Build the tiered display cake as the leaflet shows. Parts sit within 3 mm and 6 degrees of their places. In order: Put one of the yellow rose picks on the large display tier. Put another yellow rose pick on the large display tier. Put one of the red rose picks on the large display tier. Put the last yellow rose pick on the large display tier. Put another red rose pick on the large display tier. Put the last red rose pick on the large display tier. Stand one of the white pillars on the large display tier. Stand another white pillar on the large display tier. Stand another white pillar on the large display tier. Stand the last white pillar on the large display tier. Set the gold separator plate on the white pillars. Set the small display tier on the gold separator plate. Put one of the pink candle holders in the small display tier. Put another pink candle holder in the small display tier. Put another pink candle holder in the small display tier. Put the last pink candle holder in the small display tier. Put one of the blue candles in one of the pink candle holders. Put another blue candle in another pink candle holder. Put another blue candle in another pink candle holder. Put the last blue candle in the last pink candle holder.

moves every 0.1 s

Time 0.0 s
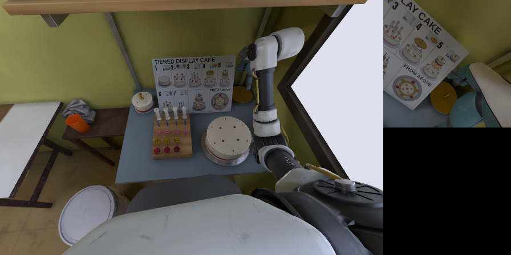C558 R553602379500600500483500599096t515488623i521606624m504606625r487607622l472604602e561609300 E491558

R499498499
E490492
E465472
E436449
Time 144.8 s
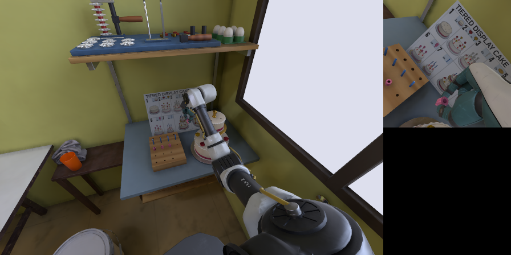C540 R495614408499600502439498579003t515533624i517558625m507544563r491541557l478541551e529607322 E468540

R541450511500501500500
R542453510500502500500
R545462507500505500500r500502499
R548473505500508500500
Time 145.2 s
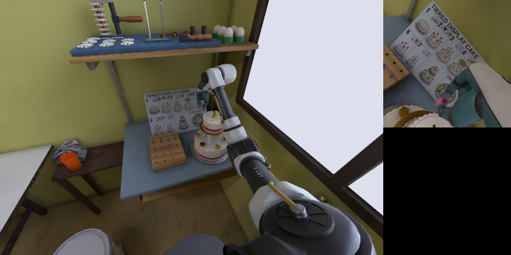C540 R513596413499600502443498582003t515533624i517558625m507545563r490543556l478542551e542595330 E468540

R549489501500509499500
R547500498500509499500
R534507496500507500500
R520508496500504500500
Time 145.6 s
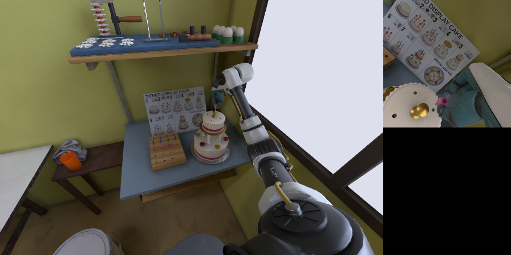C540 R530597413499600502453498588003t515533624i517558625m507545563r490543556l478542551e558593327 E468540

R508505497500502500500
hold
hold
hold
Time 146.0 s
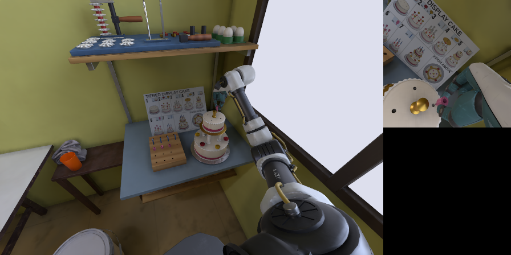C540 R532598413499600502454498589003t515533624i517558625m507545563r490543556l478542551e561593326 E468540

hold
R500501498
R499503498
R499504498t502512497i501489497
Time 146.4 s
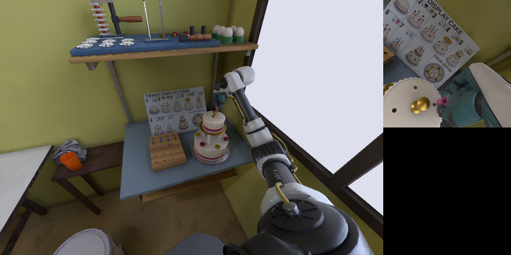C540 R532600413499600502454498589003t515533624i516558625m507545563r490543556l478542551e561594325 E468540

R498504498
R499504498
R499504498
R500504499
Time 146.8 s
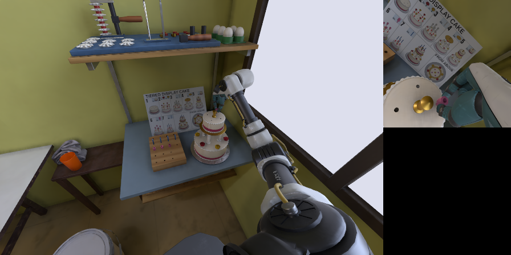C540 R531602412499600502454498589003t516534624i516559626m507545562r490543556l478542551e562595324 E468540

R499504499
R499504499
R499503498
R500502498
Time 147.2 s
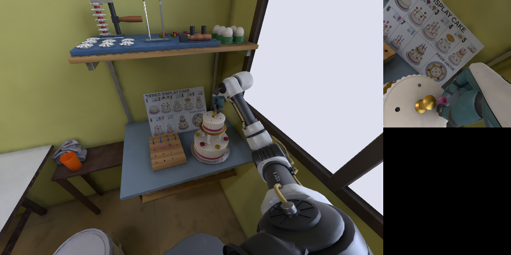C540 R531604413499600502454498589003t516534624i516559626m507545562r490543556l478542551e562596324 E468540

R500501498
hold
hold
Rt501509497
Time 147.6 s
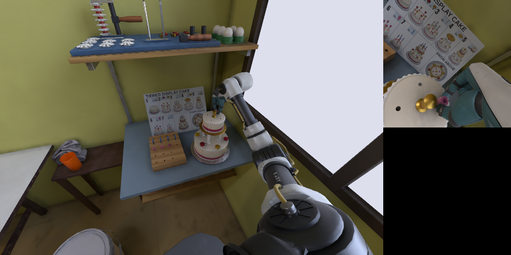C540 R531605413499600502454498589003t516534624i516559626m507545562r490543556l478542551e562596324 E468540

Rt500504499i501495499
Rt500499500i500501500
Rt500498500i500503500
Rt500496500i499505500
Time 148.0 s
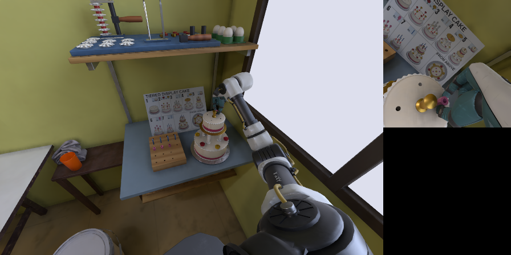C540 R531605413499600502454498589006t516532625i516561626m507545562r490543556l478542551e562596324 E468540

Rt500491499i499511499m500500502r500499502l500499501
R499498499t499493500i499508500m500499507r500498506l500499503
Rt499496500m500499505r500499504l501497504
Rm500499507r500497504l501498505
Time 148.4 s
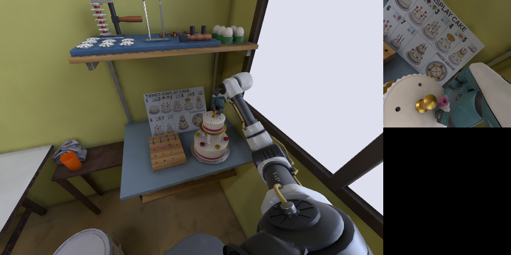C540 R531605413499600502454498589017t515524624i515570626m507544568r490541560l479539555e562596324 E468540

R500492498i500499499m500500505r500498504l500500503
R500483498m500500505l500500503
R497474498
R492469498500499500500r500500502l500500502
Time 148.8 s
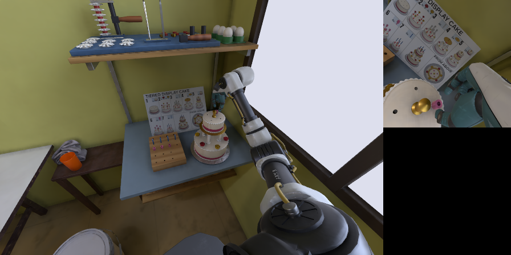C540 R530598413499600502454498589017t515524624i515569625m507544573r490539564l478539558e561594325 E468540

R482474497500497500500l501500502
R471485496500496500500
R459499494500494500500r500501501
R452511493500493500500
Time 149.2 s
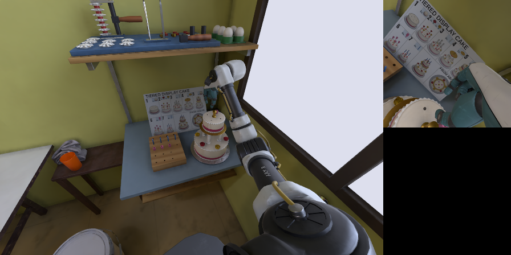C540 R520593411499600502449498586017t515524624i515569625m507544573r490540566l479539560e549594329 E468540

R449521492500493500500
R450527492500494500500
R453532492500494500500
R456535491500495500500
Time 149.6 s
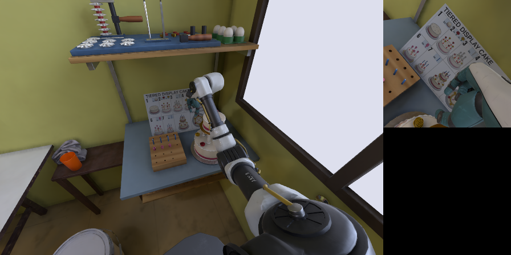C540 R497607408499600501440498580017t515524624i515569625m507544573r490540566l479539560e533601326 E468540

R459539490500496500500
R462541489500497500500
R464544489500497500500
R466545489500496500500
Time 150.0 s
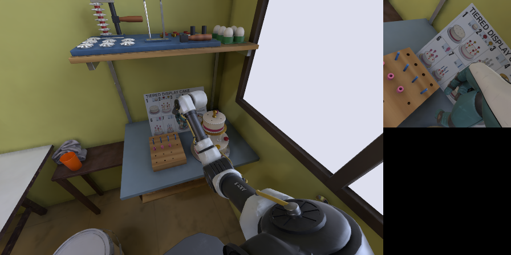C540 R481625405499600500436499577017t515524624i515569625m507544573r490540566l479539560e521609319 E468540

R467545489500495500500
R468545489501493500500
R470541489501493501500
R474536491500494501500
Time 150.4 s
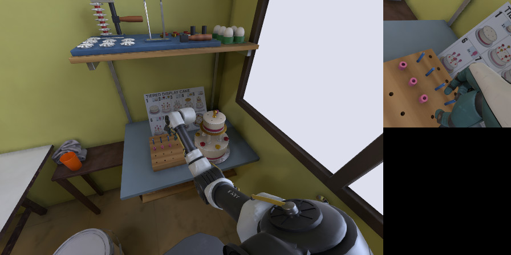C540 R468644401498600500429499571017t515524624i515569625m507544573r490540566l479539560e514614312 E468540

R481527493500495500500
R488519495
R495510497501498500500
R498503498
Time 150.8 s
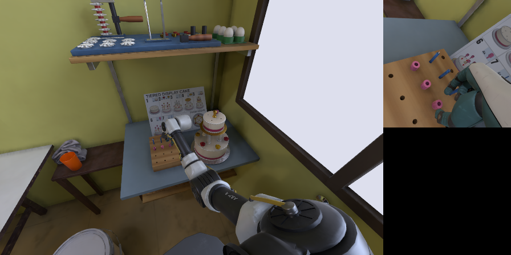C540 R464652399499600501426499567017t515524624i515569625m507544573r490540566l479539560e511615310 E468540

hold
hold
R500505499t500502500i500499500
R501511499500501500500t500505500i500496500
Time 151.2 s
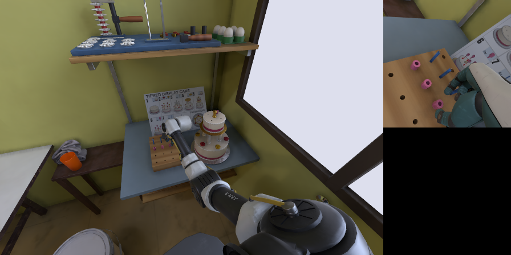C540 R464654399499600501426498567015t515526624i515569625m507544573r490540566l479539560e510615310 E468540

R501512498
R500507499t500505500i500496500
Rt500504500i501496500
R499499499t500504500
